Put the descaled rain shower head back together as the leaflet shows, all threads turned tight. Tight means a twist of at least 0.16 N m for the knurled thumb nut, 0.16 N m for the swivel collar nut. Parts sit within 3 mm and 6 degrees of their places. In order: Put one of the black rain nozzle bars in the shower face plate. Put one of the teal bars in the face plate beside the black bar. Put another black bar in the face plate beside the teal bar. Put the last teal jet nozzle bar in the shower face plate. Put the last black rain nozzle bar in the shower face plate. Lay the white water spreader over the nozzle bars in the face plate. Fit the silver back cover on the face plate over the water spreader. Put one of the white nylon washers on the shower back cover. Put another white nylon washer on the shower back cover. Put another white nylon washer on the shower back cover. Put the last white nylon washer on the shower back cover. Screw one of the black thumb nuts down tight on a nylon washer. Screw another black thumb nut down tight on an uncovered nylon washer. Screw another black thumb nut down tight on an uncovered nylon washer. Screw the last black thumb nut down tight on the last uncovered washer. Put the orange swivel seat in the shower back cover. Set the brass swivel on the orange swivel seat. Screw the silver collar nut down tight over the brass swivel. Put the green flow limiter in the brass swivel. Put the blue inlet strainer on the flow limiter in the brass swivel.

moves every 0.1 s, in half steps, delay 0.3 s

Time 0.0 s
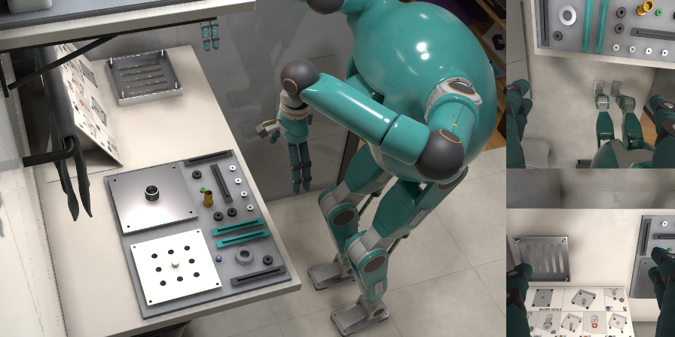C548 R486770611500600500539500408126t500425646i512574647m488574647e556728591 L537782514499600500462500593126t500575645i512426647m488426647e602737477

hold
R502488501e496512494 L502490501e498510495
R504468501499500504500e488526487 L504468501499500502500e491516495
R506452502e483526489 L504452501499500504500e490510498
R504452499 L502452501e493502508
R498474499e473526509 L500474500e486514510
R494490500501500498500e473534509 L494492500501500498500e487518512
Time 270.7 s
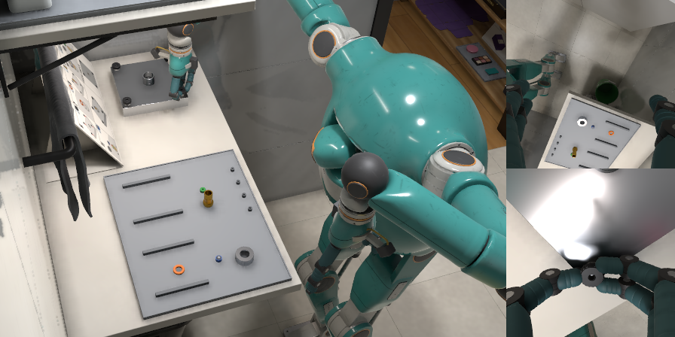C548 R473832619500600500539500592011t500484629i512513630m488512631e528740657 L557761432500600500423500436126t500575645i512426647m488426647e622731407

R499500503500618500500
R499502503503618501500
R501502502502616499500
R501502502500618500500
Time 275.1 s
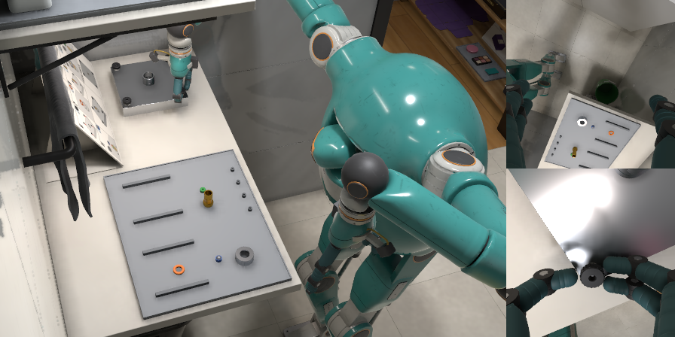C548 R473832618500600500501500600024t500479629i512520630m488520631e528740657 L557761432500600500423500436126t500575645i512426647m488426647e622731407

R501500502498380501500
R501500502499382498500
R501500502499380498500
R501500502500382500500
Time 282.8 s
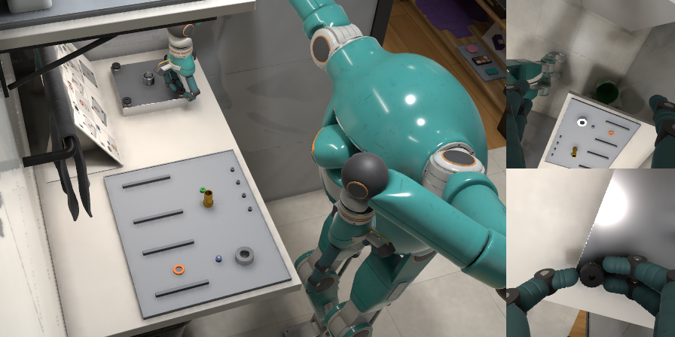C548 R473832619500600500425500566023t500479630i512520630m488520631e528739657 L557761432500600500423500436126t500575645i512426647m488426647e622731407

R499500503499388498500
R499500503499430498500
R500500500500474500500
hold
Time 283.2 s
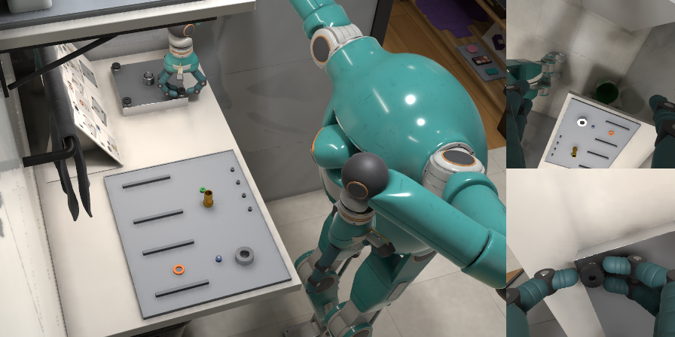C548 R473832619500600500404500473023t500479630i512520630m488520631e528739657 L557761432500600500423500436126t500575645i512426647m488426647e622731407

hold
R500500500500502500500t500504500i500496500m500496500
R500500500500504500500t500505500i500495500m500495500
R500500500500506500500m500495500
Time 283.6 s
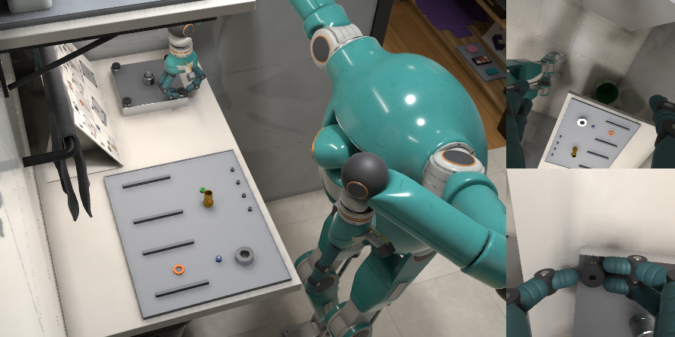C548 R473832619500600500412500453023t500479630i512520630m488520631e528739657 L557761432500600500423500436126t500575645i512426647m488426647e622731407

R500500500500514500500t500503500i500495500m500495500
R500500500500552500500t500500499i500499499m500499499
R499502498500594500500t500503497i500497498m500497498
R499502498500616500500t500505496i500496497m500495497
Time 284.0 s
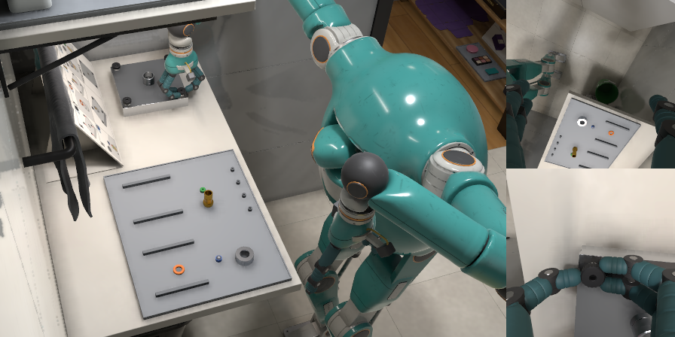C548 R473832619500600500410500456016t500483630i512516631m488516631e528739657 L557761432500600500423500436126t500575645i512426647m488426647e622731407

R499500498501620502500m500496498
R499498498501622502500
R499498498500622500500t500505498i500496499m500496498
R497500499500620500500t500505497
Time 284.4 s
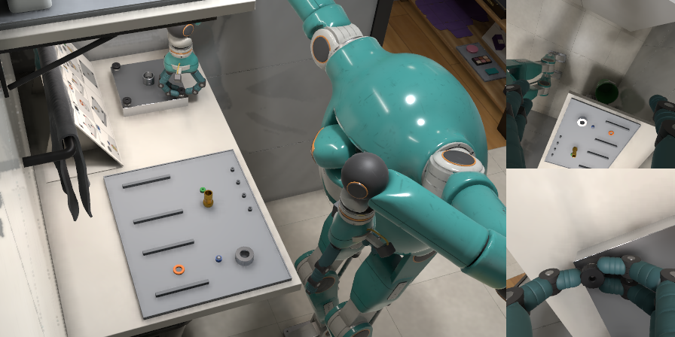C548 R473833619500600500401500512013t500484628i512514630m488514630e528739657 L557761432500600500423500436126t500575645i512426647m488426647e622731407

R497500499500620500500t500507497i500494498m500494498
R498500501501620502500
R498500501501620502500m500493498
R498500501500622500500t500508497
